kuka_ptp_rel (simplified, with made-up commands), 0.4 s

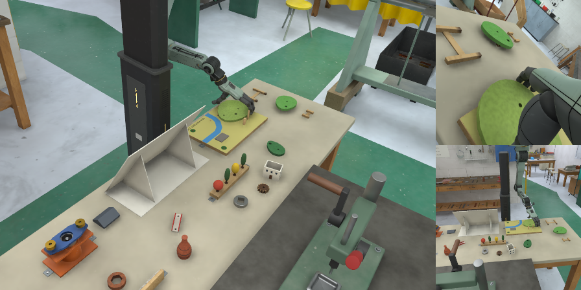R joints 78 -25 114 11 -53 -19, 193 -296 14, 0 0 -100, 45 -89 0, 115, tips 19 -43 127, 28 155 127, 5 156 128, -16 155 124. Torso joints 808. Base. Camera -1216 -1277 1121, 63 47 -62, 64 -76 8

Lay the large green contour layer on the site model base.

PTP_REL {A1 -4.92, A2 -2.21, A3 1.22, A4 -3.47, A5 1.79, A6 5.92}
SET_middle({middle_x 1.1, middle_y -1.1, middle_z -0.4})
